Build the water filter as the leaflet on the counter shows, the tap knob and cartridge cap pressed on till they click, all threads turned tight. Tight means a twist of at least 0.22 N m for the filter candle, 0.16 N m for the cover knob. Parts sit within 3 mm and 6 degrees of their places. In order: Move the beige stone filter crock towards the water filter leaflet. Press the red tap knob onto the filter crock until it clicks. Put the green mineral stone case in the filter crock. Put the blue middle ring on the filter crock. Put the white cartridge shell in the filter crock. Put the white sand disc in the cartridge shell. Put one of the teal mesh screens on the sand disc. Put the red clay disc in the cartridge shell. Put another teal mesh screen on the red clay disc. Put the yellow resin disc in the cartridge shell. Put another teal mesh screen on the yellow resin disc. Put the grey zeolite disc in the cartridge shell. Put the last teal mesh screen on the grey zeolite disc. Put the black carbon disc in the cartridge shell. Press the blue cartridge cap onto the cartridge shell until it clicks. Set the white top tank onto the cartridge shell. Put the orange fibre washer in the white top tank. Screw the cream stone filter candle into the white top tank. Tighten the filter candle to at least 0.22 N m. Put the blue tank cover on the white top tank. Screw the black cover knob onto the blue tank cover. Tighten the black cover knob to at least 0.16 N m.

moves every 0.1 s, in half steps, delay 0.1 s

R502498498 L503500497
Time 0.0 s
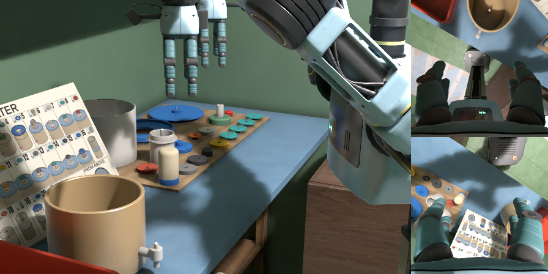C518 R503569605500600500508500400112t519434631i519566631m481566631r481434631e570531639 L488565527500600500492500600112t519566631i519434631m481434631r481566631e528525462

hold
R505500505498502502500
R507504516496506501500 L502498498
R510510529491510502500
R512518539487514503500
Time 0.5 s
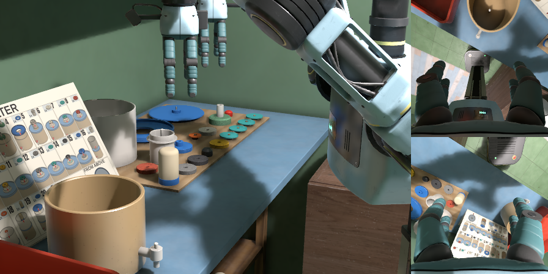C518 R503570607500600498506498400112t519434631i519566631m481566631r481434631e570532640 L488565527500600500492500600112t519566631i519434631m481434631r481566631e528525462

R513528542481514502500
R512540538479512502500e514584540
R507550526478508499500e499598541
R498558510478502499500e481610539 L503500497
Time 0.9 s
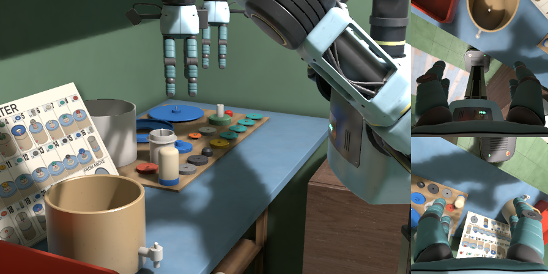C518 R505575614498599488499488401112t519434631i519566631m481566631r481434631e574542646 L488565527500600500492500600112t519566631i519434631m481434631r481566631e528525462

R488562489480494498500e460612532
R479560467484486497500e438604523
R471552444493478496500e415588512
R467540429500472498500e402568499
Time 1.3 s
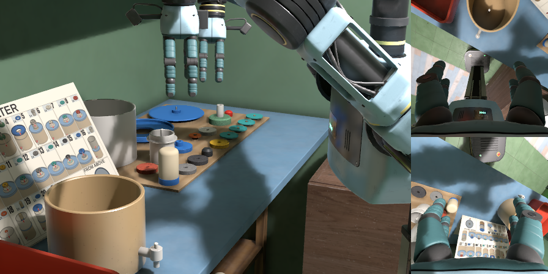C518 R503584612499597476501476403112t519434631i519566631m481566631r481434631e570559651 L488565527500600500492500600112t519566631i519434631m481434631r481566631e528525462

R464528420508468500500e394546489 Le499500504
R466516421516468502500e398524479
R471506426523468505500e403500474 Le500498502
R475498435527472506500e414484471
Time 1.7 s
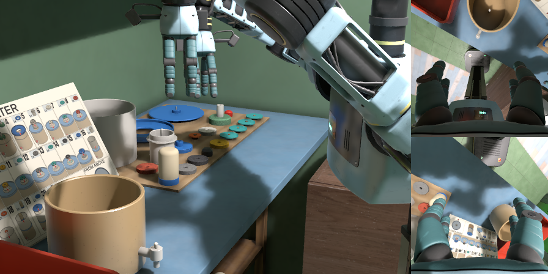C518 R497589600504598481517480404112t519434631i519566631m481566631r481434631e553569650 L488565527500600500492500600112t519566631i519434631m481434631r481566631e528525462

R481494447527476508500e430476472
R487490458525482508500e446472476
R490490471519488506500e463474482
R496492481513492505500e476480487
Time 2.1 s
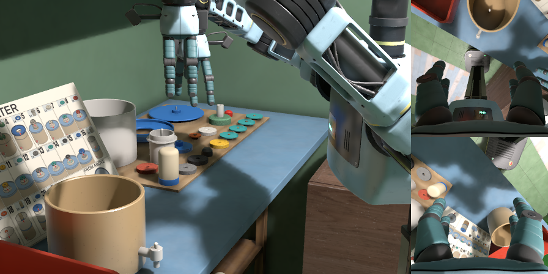C518 R493589593502600496531495405112t519434631i519566631m481566631r481434631e541566646 L488565527500600500492500600112t519566631i519434631m481434631r481566631e528524462

hold
hold
hold
hold
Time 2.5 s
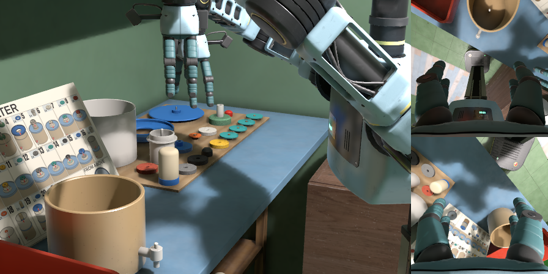C518 R493588591500600500533500406112t519434631i519566631m481566631r481434631e538563644 L488565527500600500492500600112t519566631i519434631m481434631r481566631e528524462

hold
hold
R503498497
R505498495
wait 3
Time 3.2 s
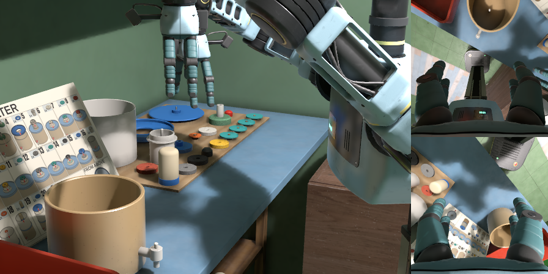C518 R493588591500600500533500406112t519434631i519566631m481566631r481434631e538563644 L488565527500600500492500600112t519566631i519434631m481434631r481566631e528524462

R502498498
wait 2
Lt500505498i500495498m500495498r500505498
Lt500514493i500486493m500486493r500514493
Lt500523486i500477486m500477486r500523486
Lt500523484i500476484m500476484r500524484
Lt500516488i500482487m500482487r500518487
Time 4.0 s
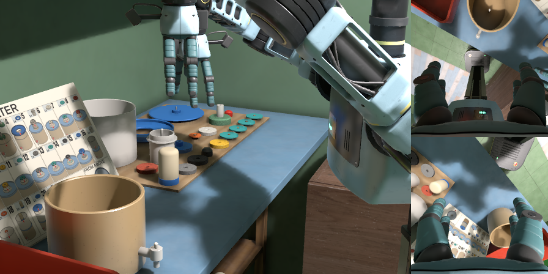C518 R493588591500600500533500406112t519434631i519566631m481566631r481434631e538563644 L488565527500600500492500600112t519578625i519423626m481423626r481577626e528524462

hold
hold
hold
R507498485500492500500 L505482489t500493505i500506504m500506504r500494504
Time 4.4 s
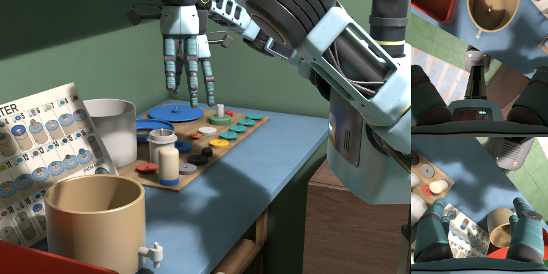C518 R493588591500600500533500406112t519434631i519566631m481566631r481434631e538563644 L488565527500600500492500600112t519594613i519406613m481406613r481594613e528524462

R515496470500482500500 L505472477t500487508i500513508m500513508r500487508
R523496452502470500500 L506494446
R528496439502462500500 L508530418t500489506i500511506m500511506r500489506
R532496429500456500500 L511562396t500488508i500511507m500511507r500489507
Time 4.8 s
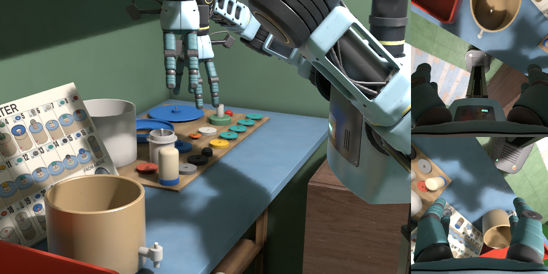C518 R495588587500600500543500410112t519434631i519566631m481566631r481434631e537563643 L488563522500600500493500600112t519582621i519417621m481417621r481583621e529524460

R533494425500454500500 L511578386t500489508i500512508m500512508r500488508
R535494426500452500500 L511582386t500497502i500506503m500506503r500494503
R534494428500452500500 L513584388t500485506i500524509m500524509r500476509e523536397
R534496430498452500500e460480467 L513584388t500494503i500506503m500506503r500494503e530538402
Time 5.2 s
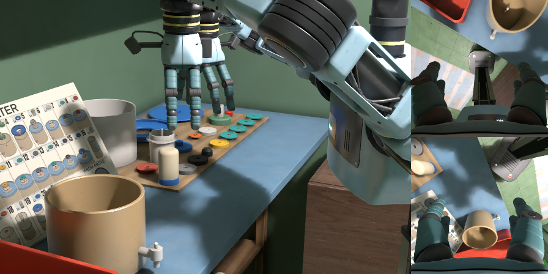C518 R500587575500600501564501423112t519434631i519566631m481566631r481434631e530561639 L490576505500600500492500600112t519573627i519427627m481427627r481573627e530528442

R534496430498454500500e467470466 L514584388t500482506i500523507m500523507r500477507
R534496430498454500500e466468460 L513582388t500505498i500493498m500493498r500507498
R534496432500456500500 L513582388
R529496441500462500500 L513584386
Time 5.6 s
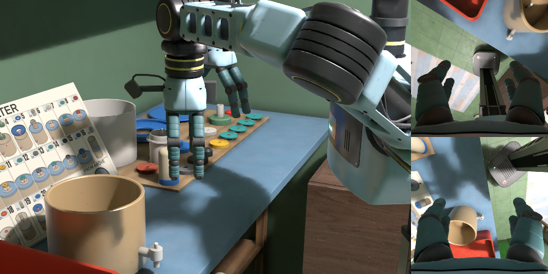C518 R505586564499600500582501443112t519434631i519566631m481566631r481434631e525557634 L491589487500600500492500600107t519563632i519440632m481440632r481560632e536534426

R523498454500470500500 L513584388
R514498472 L513584388
R509498488498490500500 L512584390
L512584390e560556442
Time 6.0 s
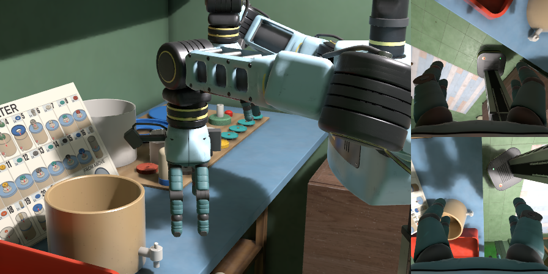C518 R508586557499600501590501456112t519434631i519566631m481566631r481434631e520555628 L493603469500600501492499600112t519570629i519431629m481431629r481569629e543544413

L512582392
L510576398
R502500500 L510570408
L508554428
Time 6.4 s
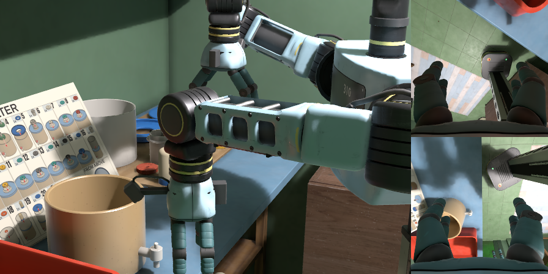C518 R509586556500600500590500457112t519434631i519566631m481566631r481434631e520555628 L495616451500600501493499600112t519570629i519430629m481430629r481570629e553554404

L505536450e526536483
L502520472
L503510486
L501504494
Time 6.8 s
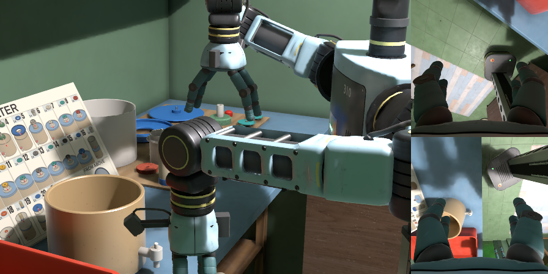C518 R508586556500600500590500457112t519434631i519566631m481566631r481434631e520555628 L495622443500600500492500600112t519570629i519430629m481430629r481570629e558560401

hold
hold
L502498500
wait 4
R501500504 L503498503
hold
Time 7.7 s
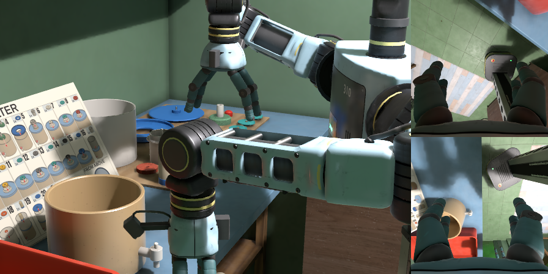C518 R508586556500600500590500457112t519434631i519566631m481566631r481434631e520555628 L495623443500600500492500600112t519570629i519430629m481430629r481570629e559561401

hold
L504498501
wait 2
L502498500
R503494503 L502494500
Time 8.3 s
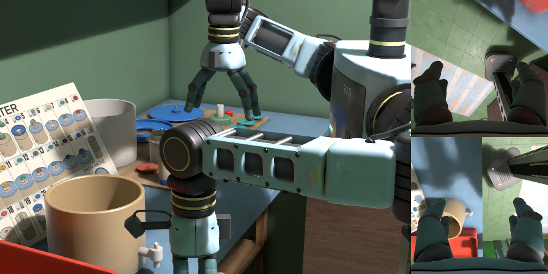C518 R508586557500600500590500457112t519434631i519566631m481566631r481434631e520555628 L495623443500600500492500600112t519570629i519430629m481430629r481570629e559561400

R503482503e500480500 L502480502e498482500
R502464500e500462500 L502462502e498464500
R502450500e498448500 L502448500e498448500
R502446500e498446498 L502446500e500444500
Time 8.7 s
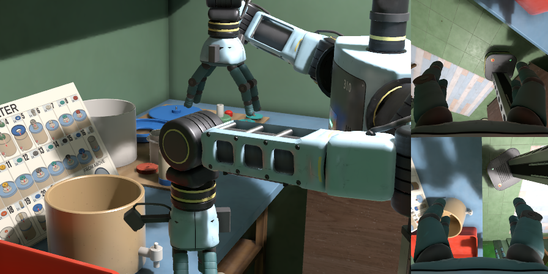C518 R508583557500600500590500457112t519434631i519566631m481566631r481434631e520553628 L495619443500600500492500600112t519570629i519430629m481430629r481570629e559559400

R504456501e498456500 L502456500e500454500
Le498474500
R502488502
hold
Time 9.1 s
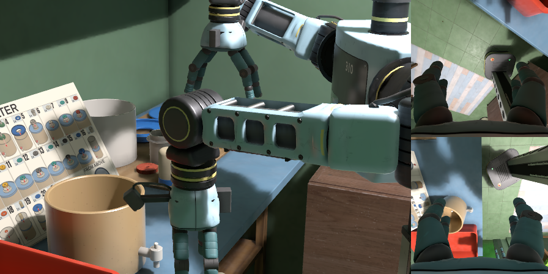C518 R508576557500600500590500457112t519434631i519566631m481566631r481434631e520545628 L495613443500600500492500600112t519570629i519430629m481430629r481570629e559551400

hold
hold
R504498501
B502496499
B506487496
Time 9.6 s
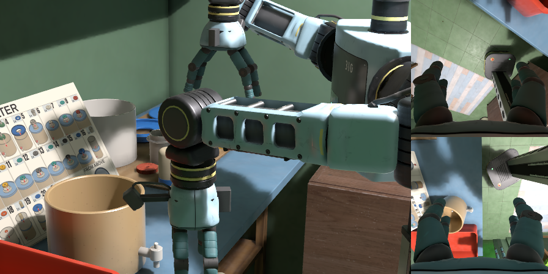C518 R508576557500600500590500457112t519434631i519566631m481566631r481434631e520545628 L495613443500600500492500600112t519570629i519430629m481430629r481570629e559551400

L501498504 B512474492
B518462489
B522452486
B524446484
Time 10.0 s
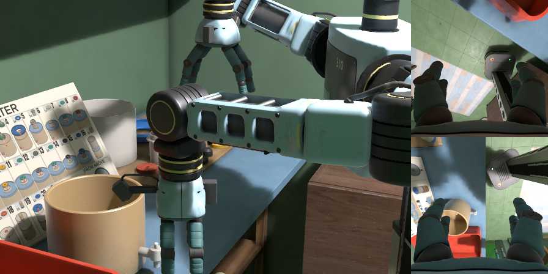C518 R504576566499600500590501456112t519434631i519566631m481566631r481434631e517545640 L489613453500600501494499600112t519570629i519430629m481430629r481570629e551551411

B526443484
B526444484
B524449485
B520457487
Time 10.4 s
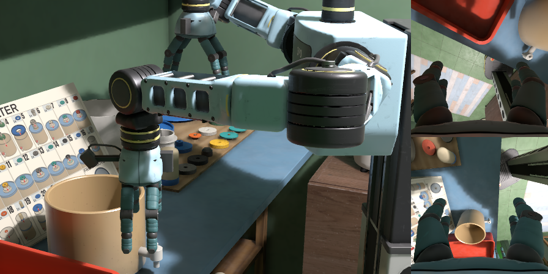C518 R493576595500600500587500451112t519434631i519566631m481566631r481434631e510545665 L473613482500600500499500600112t519570629i519430629m481430629r481570629e534551435

B515466490
B510478494
hold
hold
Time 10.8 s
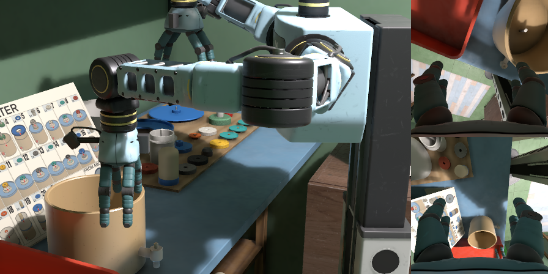C518 R488576613500600499586500449112t519434631i519566631m481566631r481434631e506545682 L464612501500600499502501600112t519570629i519430629m481430629r481570629e524551451

B500500499
B501498499
L498498508500500500500 B501497499
B502496499
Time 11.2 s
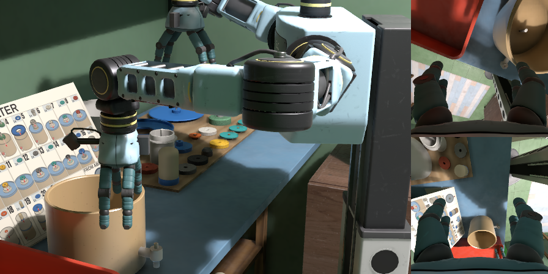C518 R488576611499600500586501448112t519434631i519566631m481566631r481434631e506545683 L464613499500600500502500600112t519570629i519430629m481430629r481570629e523551452

B502495499
L504498499 B503494499
B503494498
B503493498
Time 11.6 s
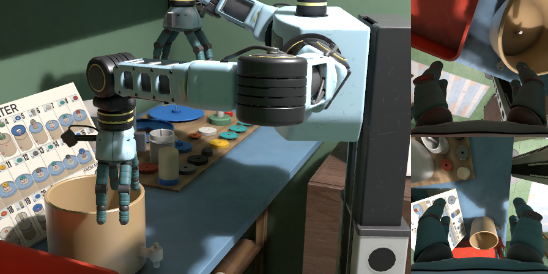C518 R487576615500600500586500448112t519434631i519566631m481566631r481434631e506545685 L462613503500600500503500600112t519570629i519430629m481430629r481570629e521551454

B503492498
B504492498
B504492497
B504491497
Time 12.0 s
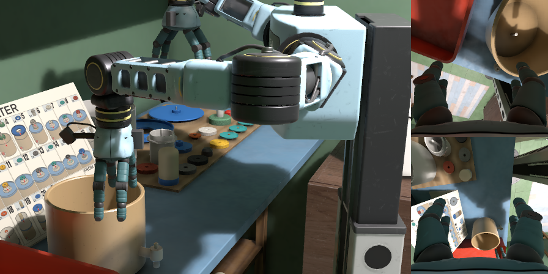C518 R486576618500600500585500448112t519434631i519566631m481566631r481434631e505545688 L461613506500600500503500600112t519570629i519430629m481430629r481570629e520551457

B505490497
B505490497
B505490497
B504490497
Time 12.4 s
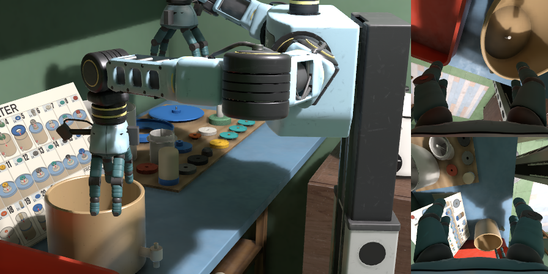C518 R485576623500600500585500447112t519434631i519566631m481566631r481434631e504545693 L458613511500600500504500600112t519570629i519430629m481430629r481570629e517551462

B505490497
B505490497
B505490497
B504490497
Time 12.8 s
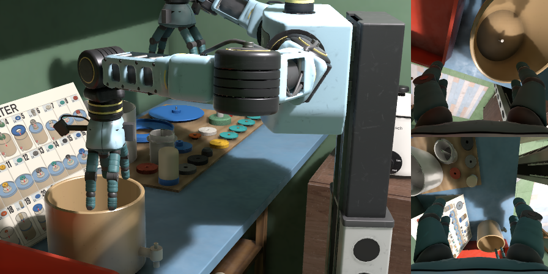C518 R483576628500600500584500446112t519434631i519566631m481566631r481434631e503545698 L456613517500600500505500600112t519570629i519430629m481430629r481570629e514551466

B504491497
B504491498
B504491498
B504492498
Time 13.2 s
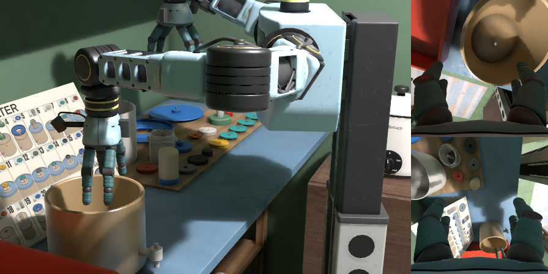C518 R482576633500600500584500445112t519434631i519566631m481566631r481434631e503545702 L454613522500600500506500600112t519570629i519430629m481430629r481570629e511551471

B504492497
B504493498
B503493498
B503494498
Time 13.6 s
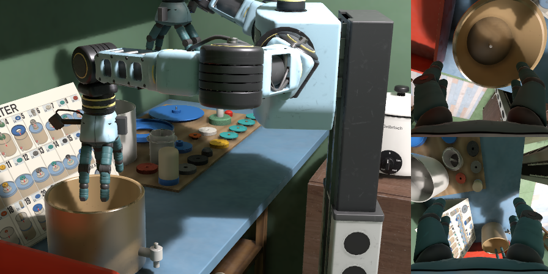C518 R481576637500600500583500445112t519434631i519566631m481566631r481434631e502545706 L452613526500600500506500600112t519570629i519430629m481430629r481570629e509551475

B502495498
B502496499
B502496499
hold
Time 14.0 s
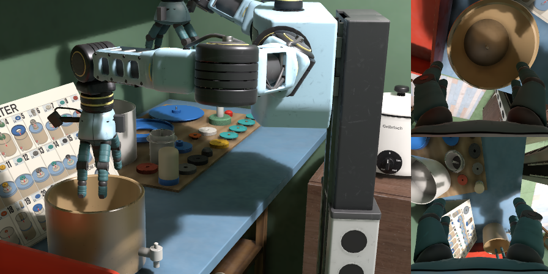C518 R480576640500600500583500445112t519434631i519566631m481566631r481434631e502545709 L451613529500600500507500600112t519570629i519430629m481430629r481570629e508551477

B501498499
hold
hold
hold
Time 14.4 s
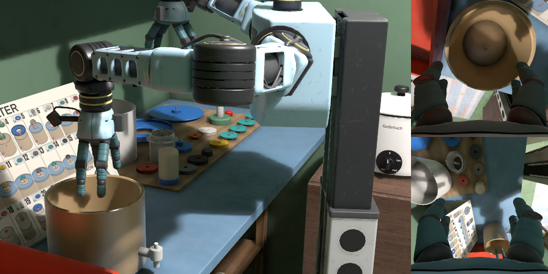C518 R480576641500600500583500444112t519434631i519566631m481566631r481434631e502545710 L450613530500600500507500600112t519570629i519430629m481430629r481570629e507551478

hold
hold
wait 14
L495516511
L487534522
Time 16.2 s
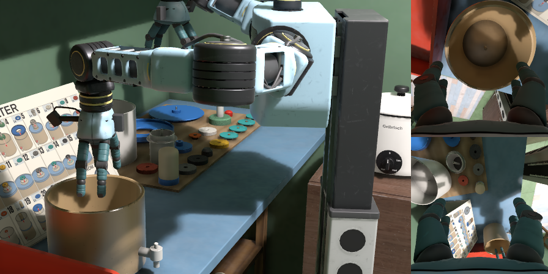C518 R480576641500600500583500444112t519434631i519566631m481566631r481434631e502545710 L450613530500600500507500600112t519570629i519430629m481430629r481570629e507551478

L481558531
L478574534
L486582528
L492582517
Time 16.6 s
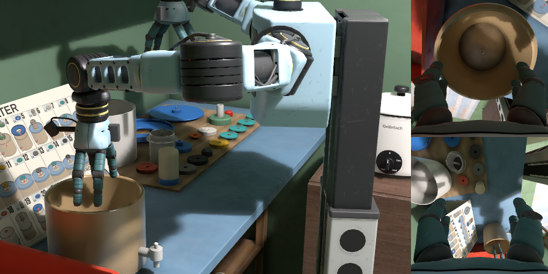C518 R480576641500600500583500444112t519434631i519566631m481566631r481434631e502545710 L447620533501600500507500600112t519570629i519430629m481430629r481570629e501551481

L501570506
L504554501t500506496i500493496m500493496r500507496
L504532499t500519488i500481488m500481488r500519488
L502516500t500524485i500476484m500476484r500524484
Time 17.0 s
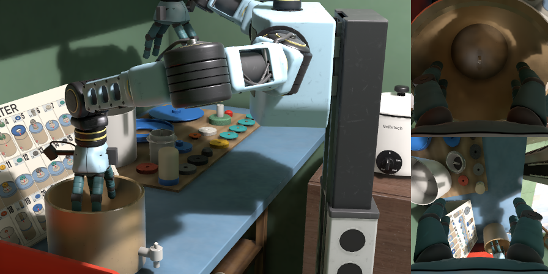C518 R480576641500600500583500444112t519434631i519566631m481566631r481434631e502545710 L446632535501600500507500600112t519571628i519430629m481430629r481570629e497554483

hold
Lt500519485i500478483m500479484r500518486
Lt500522482i500475480m500476481r500521483
Lt500524478i500472476m500473477r500523480
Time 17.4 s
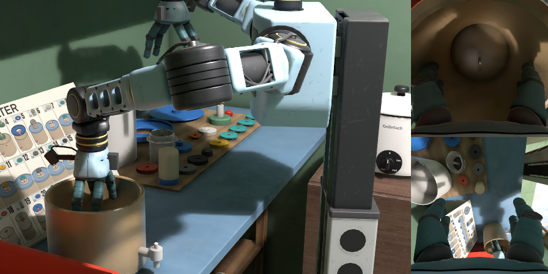C518 R480576641500600500583500444112t519434631i519566631m481566631r481434631e502545710 L446633535500600500507500600112t518578625i519425626m481424626r481578625e497554483

Lt501527475i500469472m500470473r500526477
Lt501529471i500467467m500467468r500528473
Lt501531467i500464463m500465464r500530469
Lt501533463i500462458m500463459r500532465
Lt501534462i500460454m500461455r500534462
Li500459450m500459451r500535459
Li500458447m500458448r500537455
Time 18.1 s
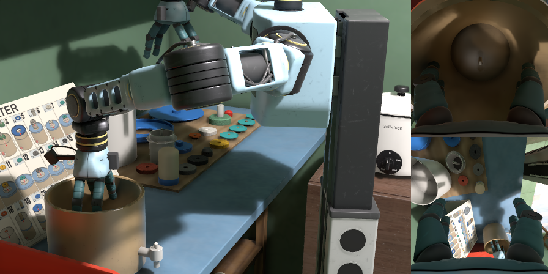C518 R480576640500600500583500444112t519434631i519566631m481566631r481434631e502545710 L446633535500600500507500600112t518579626i519425627m481425627r481579625e497554484

Lt501534461i500457444m500457444r500538451
Lr500539448
Lt501535459r500539447
Lt501535458
Lm500457445
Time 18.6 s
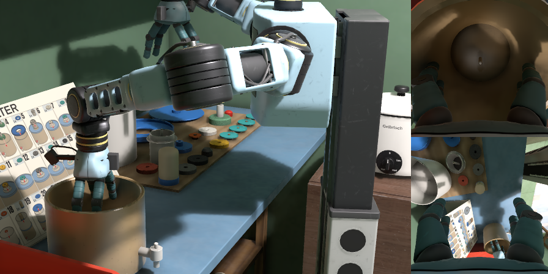C518 R480576640500600500583500444112t519434631i519566631m481566631r481434631e502545710 L446633535499600499507501600112t518579625i519425627m481425626r481579624e497554483

hold
hold
hold
hold
Lt502535458
hold
hold
hold
hold
hold
hold
hold
hold
hold
hold
hold
hold
hold
Lt503535458
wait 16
Lt504535458
hold
hold
hold
L501482504
L505458507e504482501
L510434527e504472501
L524414550e493468511
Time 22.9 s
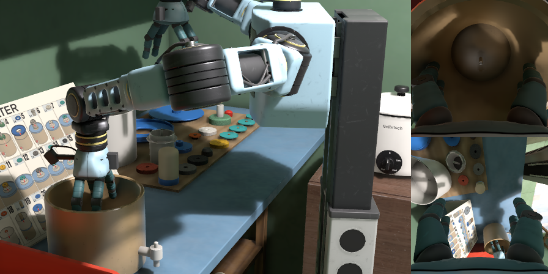C518 R479576640500600500583500444112t519434631i519566631m481566631r481434631e502545710 L446632535500600499507500600112t518579625i519426627m481425626r481580624e497554483

L544426588
L556450615
L560474634
L561486641
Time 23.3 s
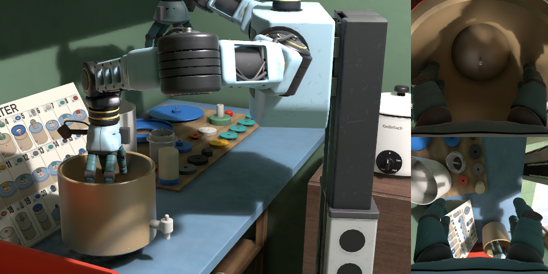C518 R480576640500600500583500444112t519434631i519566631m481566631r481434631e502545710 L452624548500600499506501600112t518580625i519426627m481425626r481580624e494549486

L563488641e428472584
L564488637e431474591
L561486624504502499500t504534459e441478589
L554486606e454482580
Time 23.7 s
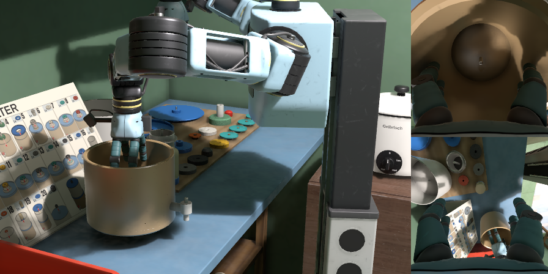C518 R479576640500600500583500444112t519434631i519566631m481566631r481434631e502545710 L461625570500600499506501600112t518580624i519426627m481426627r481580623e482546499

L540486579e468490561
L527486553
L516484530
L509484516
